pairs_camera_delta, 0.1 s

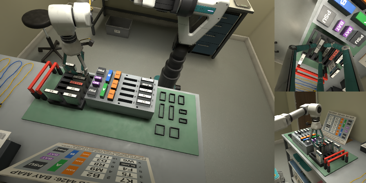R -293 -100 744, -10 55 83, -17 81 -56, 30, tips 0 -22 199, 18 11 199, -18 11 199. Base. Camera 1538, 10 -55 -83

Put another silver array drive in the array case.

position x=-1 y=+5 z=+8 rotation rx=+0.1 ry=+0.1 rz=+0.0 grip=-9 thumb thumb_x=+0 thumb_y=+5 thumb_z=+0 index index_x=-4 index_y=-3 index_z=+0 middle middle_x=+4 middle_y=-3 middle_z=+0 | base forward=+0 left=+0 turn_left=+0.0
